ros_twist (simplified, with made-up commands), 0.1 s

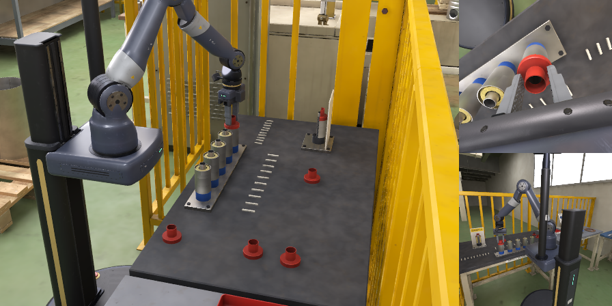R 360 317 137, 0 0 -100, 27 96 0, 36. Base. Camera 813 -1412 908, -23 86 -45, 97 26 0

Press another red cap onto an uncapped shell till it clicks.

twist: {linear: {x: 0.002, y: 0.005, z: 0.027}, angular: {x: 0.00, y: 0.00, z: 0.00}}
gripper: {position: 0.044}
cmd_vel: {linear: {x: 0.000, y: 0.000}, angular: {z: 0.00}}
